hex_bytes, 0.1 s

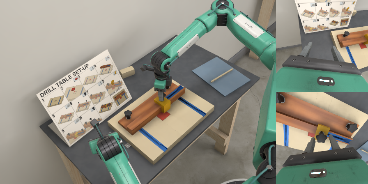R 46 1058 996, 2 100 0, 28 -1 96, 50. L -220 995 706, -30 67 68, 92 2 38, 70. Base. Camera 2013, -5 72 69, 100 7 0

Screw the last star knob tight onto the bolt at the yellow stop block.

7C484276681F8627982E28008008008008008005D9800800800
